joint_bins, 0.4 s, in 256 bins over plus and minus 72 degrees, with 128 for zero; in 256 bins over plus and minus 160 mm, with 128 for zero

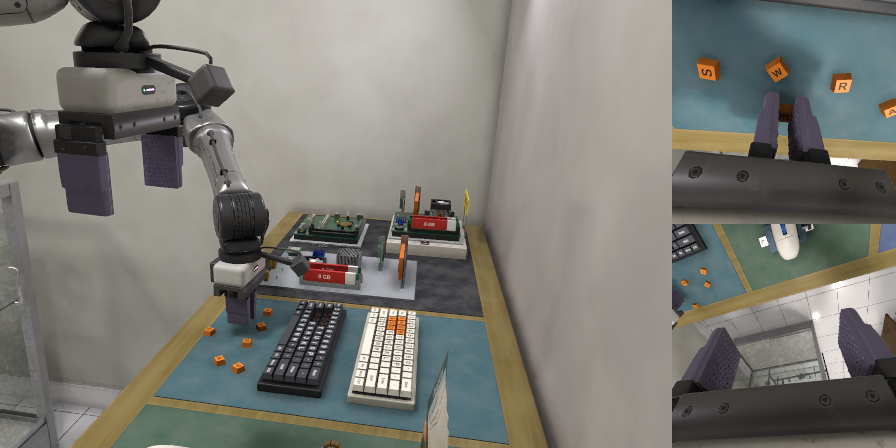R joints 120 15 -106 62 119 -97 45, 614 -96 333, 0 0 -100, 0 -100 0, 94. L joints 103 40 -122 95 99 -66 52, 554 242 30, 0 0 -100, 3 -100 0, 13. Torso joints 318. Base. Camera 923 -501 452, -26 92 -30, 96 28 3

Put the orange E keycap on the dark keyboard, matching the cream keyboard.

128 128 128 128 128 128 128 255 128 120 127 103 141 124 180 23 128 128 128 128
